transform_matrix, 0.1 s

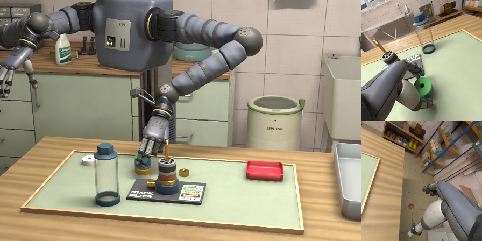R 594 8 241, 0 0 -100, 100 0 0, 96, tips 15 -12 123, 21 106 124, 4 106 125, -13 107 122, -28 104 102. L 459 393 56, 24 -22 -94, -81 -57 -8, 60, tips 15 -9 124, 24 -84 125, 7 -84 125, -10 -40 59, -22 -40 53. Base. Camera 1605 1353 693, -77 -55 -33, -58 81 0
right matrix: 0.000 1.000 -0.001 0.594 1.000 0.000 -0.001 0.008 -0.001 -0.001 -1.000 0.241; gripper: 0.096; thumb: 0.015 -0.012 0.123; index: 0.021 0.106 0.124; middle: 0.004 0.106 0.125; ring: -0.013 0.107 0.122; little: -0.028 0.104 0.102
left matrix: 0.526 -0.815 0.244 0.459 -0.788 -0.575 -0.220 0.393 0.319 -0.077 -0.945 0.056; gripper: 0.060; thumb: 0.015 -0.009 0.124; index: 0.024 -0.084 0.125; middle: 0.007 -0.084 0.125; ring: -0.010 -0.040 0.059; little: -0.022 -0.040 0.053
base: 0.000 0.000 0.000

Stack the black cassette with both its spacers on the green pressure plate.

right matrix: 0.000 1.000 0.000 0.593 1.000 0.000 -0.001 0.007 -0.001 0.000 -1.000 0.241
left matrix: 0.537 -0.807 0.246 0.470 -0.779 -0.586 -0.222 0.399 0.323 -0.073 -0.943 0.095; gripper: 0.063; thumb: 0.015 -0.008 0.124; middle: 0.007 -0.085 0.125; ring: -0.010 -0.040 0.063; little: -0.022 -0.040 0.056
